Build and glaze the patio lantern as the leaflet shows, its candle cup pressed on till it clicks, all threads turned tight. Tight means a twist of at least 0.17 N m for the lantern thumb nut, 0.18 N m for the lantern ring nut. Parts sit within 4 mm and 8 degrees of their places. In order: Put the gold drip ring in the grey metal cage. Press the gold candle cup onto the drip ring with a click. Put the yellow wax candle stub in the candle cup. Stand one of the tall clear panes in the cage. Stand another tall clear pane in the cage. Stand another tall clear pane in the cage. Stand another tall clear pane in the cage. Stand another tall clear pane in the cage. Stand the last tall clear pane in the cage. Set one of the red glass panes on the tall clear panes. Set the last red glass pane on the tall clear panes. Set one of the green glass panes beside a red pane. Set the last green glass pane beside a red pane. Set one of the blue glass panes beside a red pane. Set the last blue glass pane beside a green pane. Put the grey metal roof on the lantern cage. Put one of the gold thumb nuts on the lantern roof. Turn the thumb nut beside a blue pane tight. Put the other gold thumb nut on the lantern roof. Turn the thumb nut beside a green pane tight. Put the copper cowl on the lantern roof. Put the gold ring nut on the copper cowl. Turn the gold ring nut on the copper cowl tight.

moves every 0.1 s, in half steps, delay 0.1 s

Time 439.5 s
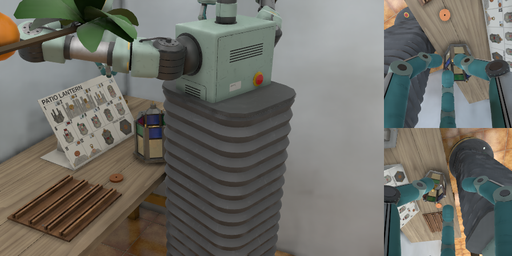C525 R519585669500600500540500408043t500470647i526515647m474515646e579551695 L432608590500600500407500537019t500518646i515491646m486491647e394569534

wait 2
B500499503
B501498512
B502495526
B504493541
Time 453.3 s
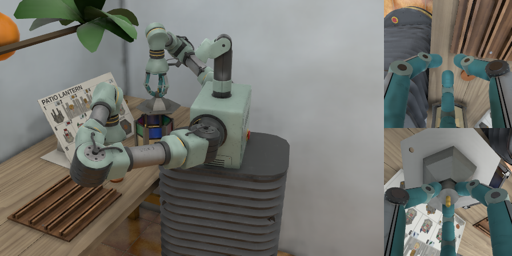C525 R468650649500600500479501402020t500482645i516510645m485509645e489618711 L438673545500600500403500477019t500518646i515491646m486491647e440633478

R483502408500500502500t500532477i463475464m535477468
R489510437
R495510467
hold
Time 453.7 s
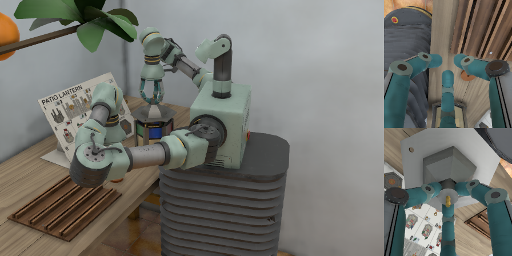C525 R464651635500600501479501402020t500482645i516510645m485509645e474618699 L438673545500600500403500478019t500518646i515491646m486491647e440633478

hold
hold
hold
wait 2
R504494500
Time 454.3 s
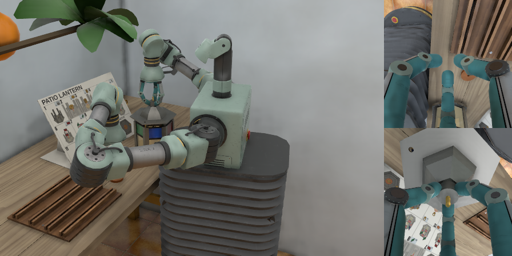C525 R464652634500600500479500402020t500482645i516510645m485509645e473619698 L439673545500600500403500478019t500518646i515491646m486491647e440633478

R506494502
hold
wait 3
R502496500
R502500500t500533477i464474465m535477469
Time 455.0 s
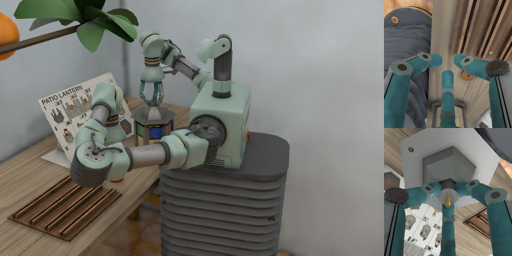C525 R465652634500600500479500402020t500482645i516510645m485509645e473619698 L439673545500600500403500477019t500518646i515491646m486491647e440633478

R502504500
R504506500
R504508500
R504510500
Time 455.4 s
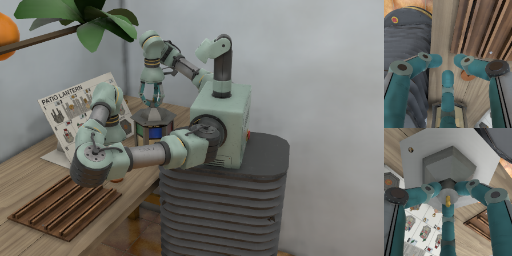C525 R464654634500600500479500402020t500482645i516509645m485509645e473620698 L439673545500600500403500478019t500518646i515491646m486491647e440633478

R502510500
R502514500t500530480i465477469m532479473
R502510498t500515492i482487489m516489490
R504508498t500499500i500500501m500500501
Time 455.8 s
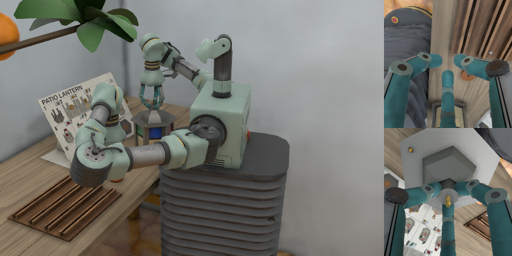C525 R464656634500600500479500402020t500481645i516509645m485509645e472622698 L439673545500600500403500478019t500518646i515491646m486491647e440633478

Rt500499500i501501500m499501500
R504500500t500498500i502502500m498502500
Rt500498499i503502499m498502499
Rt500495500i506503500m495503500
